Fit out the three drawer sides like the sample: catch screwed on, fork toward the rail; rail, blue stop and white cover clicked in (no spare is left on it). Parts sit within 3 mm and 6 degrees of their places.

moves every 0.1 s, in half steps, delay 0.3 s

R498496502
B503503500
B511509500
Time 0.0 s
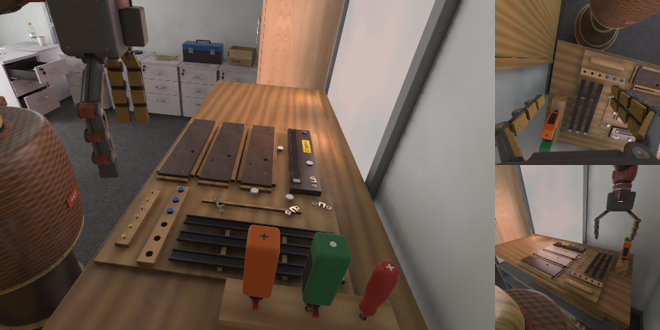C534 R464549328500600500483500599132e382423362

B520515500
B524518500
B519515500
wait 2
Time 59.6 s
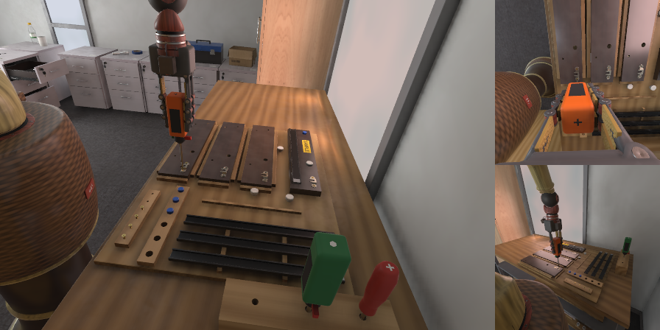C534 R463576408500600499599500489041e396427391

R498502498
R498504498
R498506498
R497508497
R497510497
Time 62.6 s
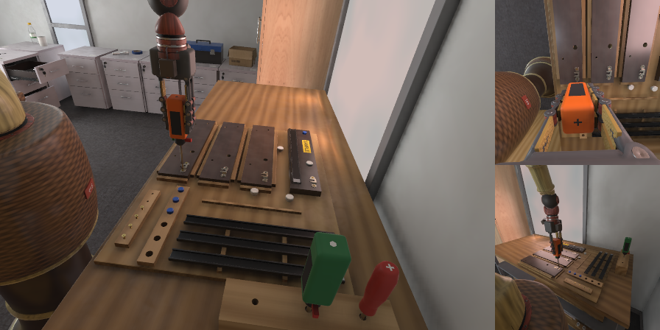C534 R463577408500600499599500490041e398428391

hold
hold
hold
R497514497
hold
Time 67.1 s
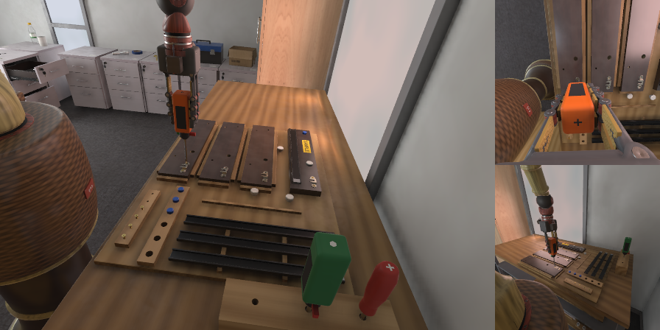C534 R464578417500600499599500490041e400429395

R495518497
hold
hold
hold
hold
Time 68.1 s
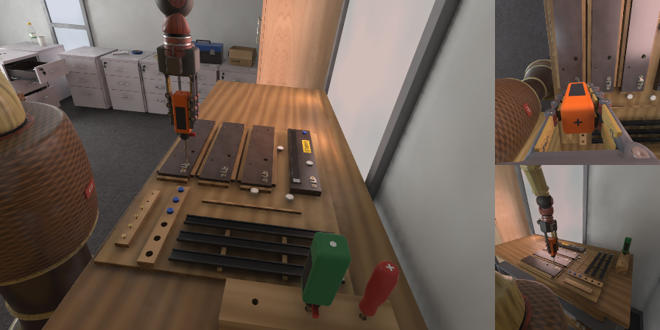C534 R464577417500600499599499489041e398428395

R463472400
R461490389
R461496387
R461496389
R459498389498502500500
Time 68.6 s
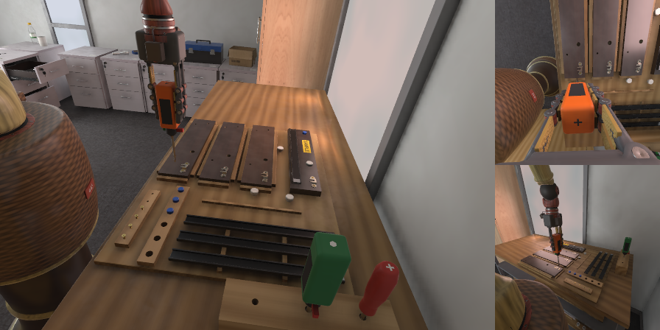C534 R457568398501600500599499489041e385423386

R460508393
R464518402
R474532431
R488538463
R494528489
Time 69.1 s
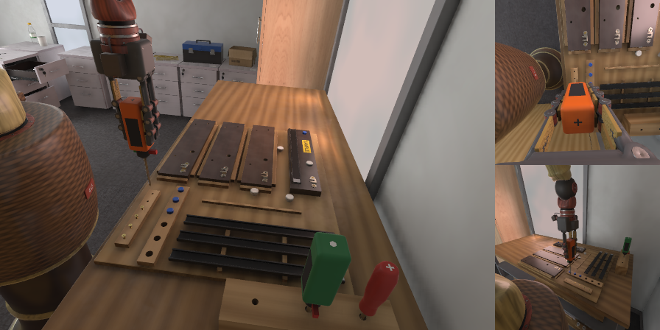C534 R448570372501600501599499488041e378422380

R498508498
hold
hold
hold
hold
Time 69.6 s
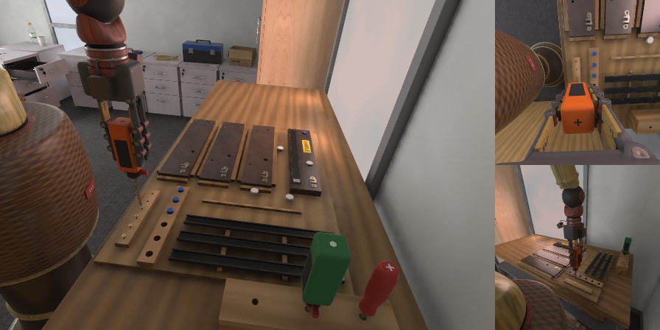C534 R446576367501600499599499488041e382423378

hold
hold
R499500504
R498504508
R499506506
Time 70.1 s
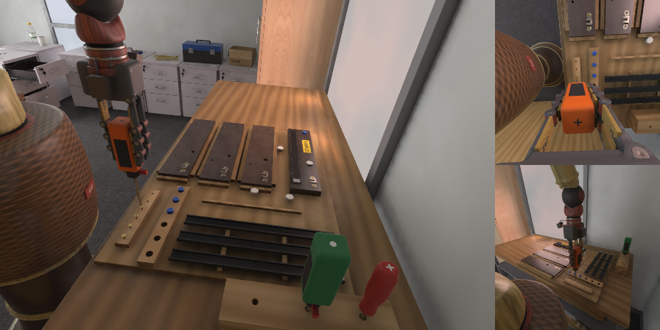C534 R446576367501600499599499488041e382424378

R500502502
R498500500
R498500500
R496504499
R498504500
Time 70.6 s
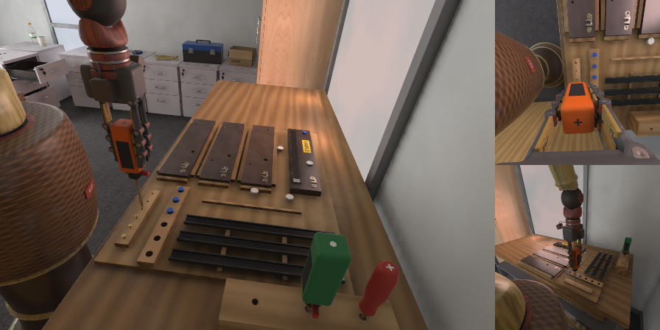C534 R447577368501600499599499488041e384424378

R498502500
R498500500
hold
hold
R496480499
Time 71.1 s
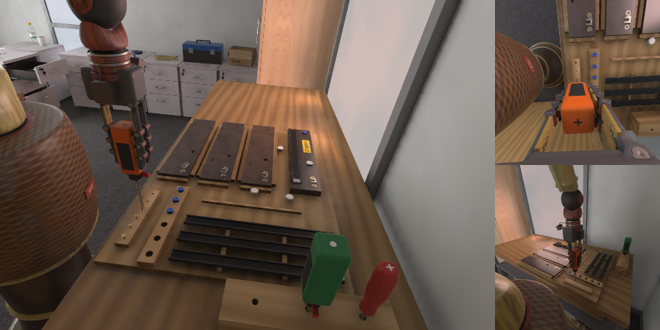C534 R446578368501600499599499488041e385424378

R500458502
R513438513
R530436529
R554454551
R575474568
R585490578
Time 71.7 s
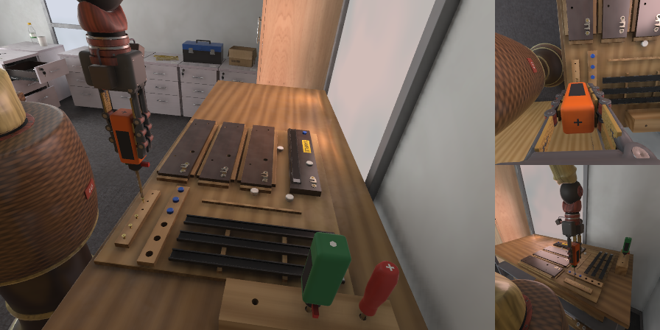C534 R449569371501600499599499488041e378422380

R587494580
R583496580
R581494579
R583494580
R583496578
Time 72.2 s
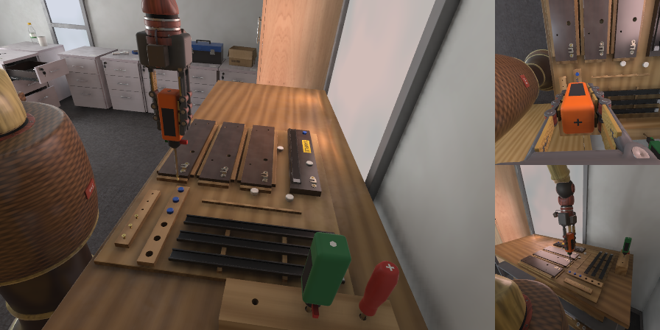C534 R469566390500600499599500488041e393425384

R582504575
R575512568
R553524548
R529530527
R508522508
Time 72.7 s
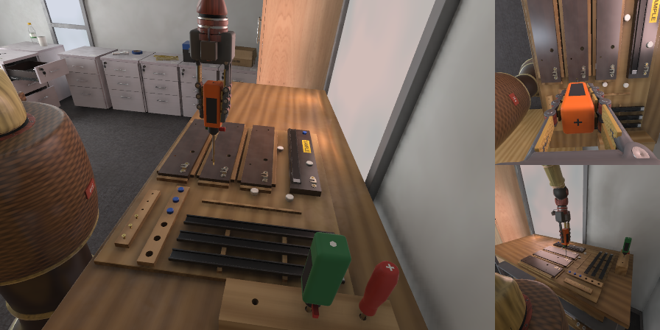C534 R490568409500600499599500488041e410431392

hold
hold
hold
hold
hold
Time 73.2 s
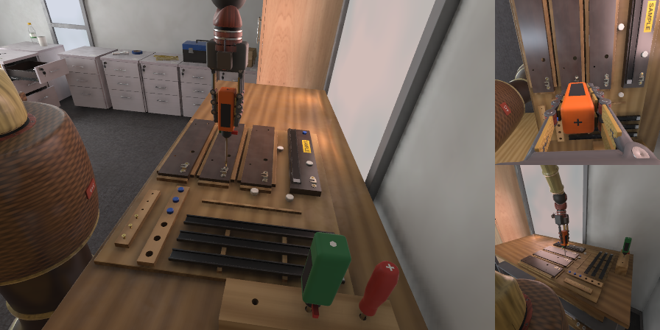C534 R494572413501600500599499488041e415434395

R498500502
R497506503
R498508502
R498504500
R498500498
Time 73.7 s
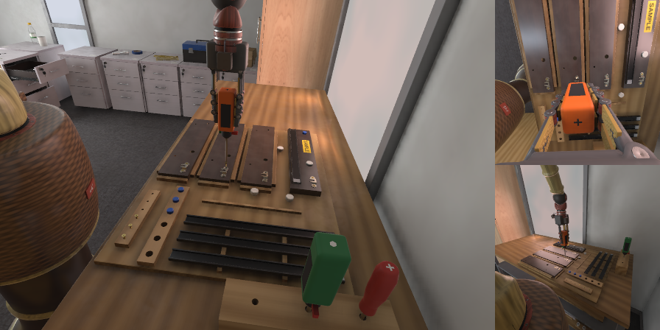C534 R494573413501600499599499488041e415435395

R498500498
hold
R498498498
hold
hold
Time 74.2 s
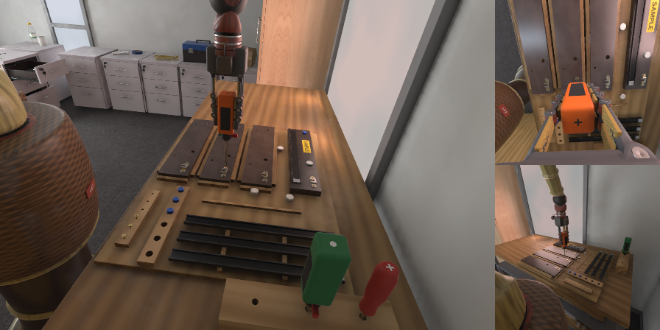C534 R494575414501600499599499488041e416436395

hold
R498496498
R498498498
hold
R497500497
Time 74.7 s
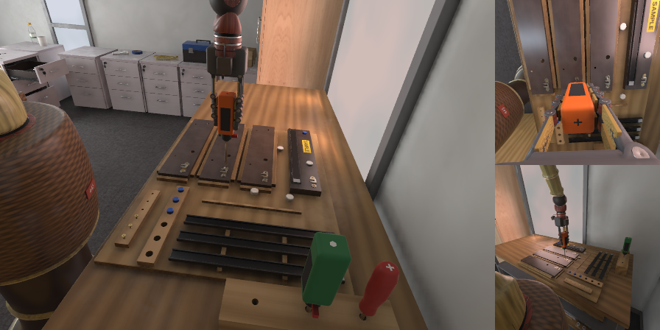C534 R494576414501600500599499488041e417436395

hold
R497502497
hold
hold
hold
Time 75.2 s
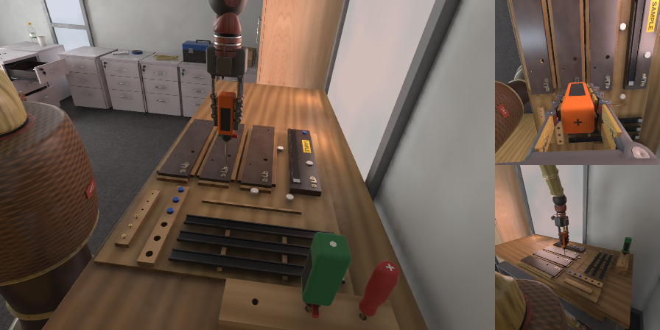C534 R494576414501600500599499488041e417436395

hold
hold
hold
hold
hold
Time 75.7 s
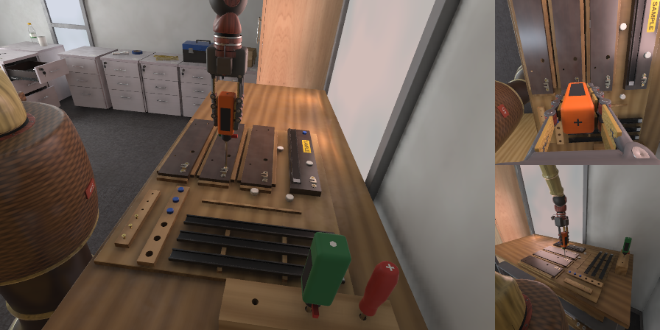C534 R494576414501600499599499488041e417436395

hold
hold
hold
hold
hold
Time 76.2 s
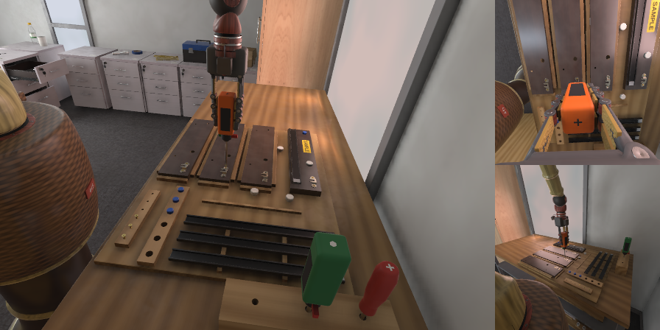C534 R494576414501600499599499488041e417436395

hold
R498504498
R497506497
R497508497
R497510497
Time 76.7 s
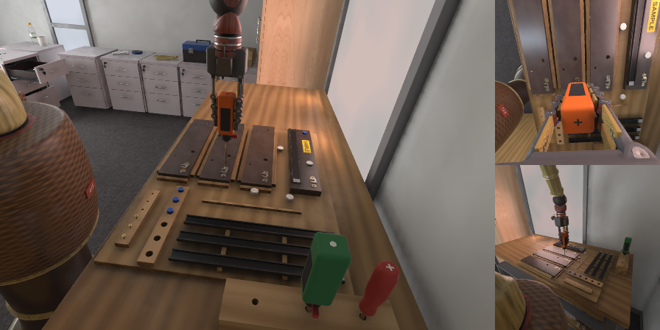C534 R494576414501600499599499488041e417436395

R497512497
hold
R497514497
hold
hold
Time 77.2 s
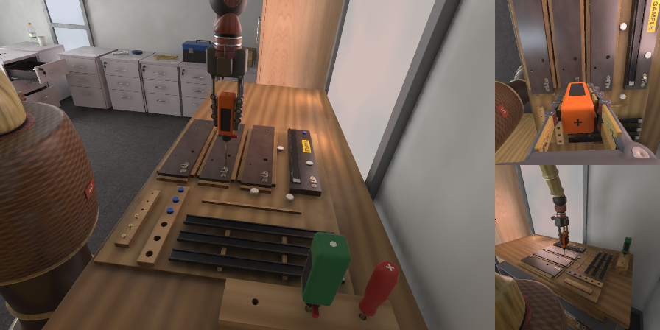C534 R494576414501600499599499488041e417436396

R497514497
hold
hold
R495514497
hold
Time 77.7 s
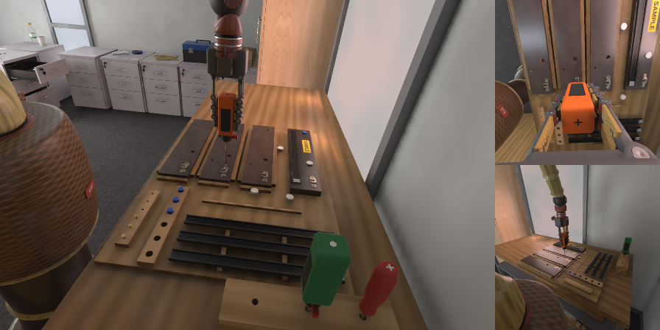C534 R494576414501600499599499488041e418436396

R495514497
R497514497
hold
R497514497
hold
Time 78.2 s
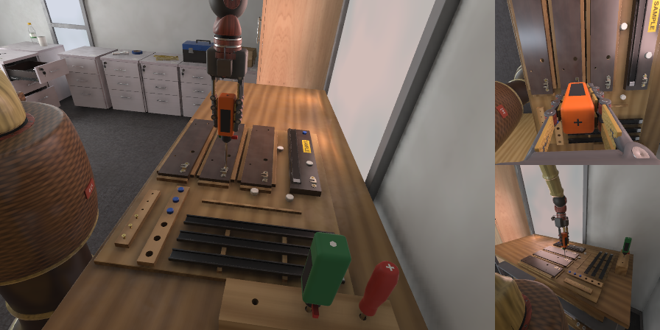C534 R494577414501600499599499488041e418437396

R495514497
hold
R495514497
R497514497
R497516497
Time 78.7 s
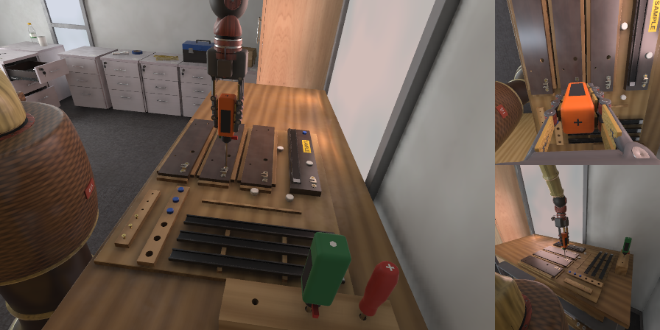C534 R494577414501600499599499489041e418437396

hold
hold
hold
R495516497
hold
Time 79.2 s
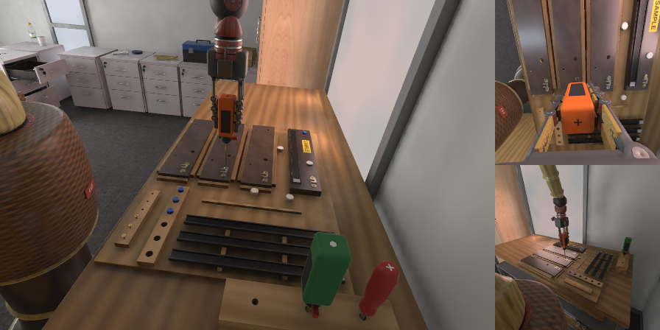C534 R494577414501600499599499489041e418437396

R495510497
R495506497
R497500497
R497494497
R497490497
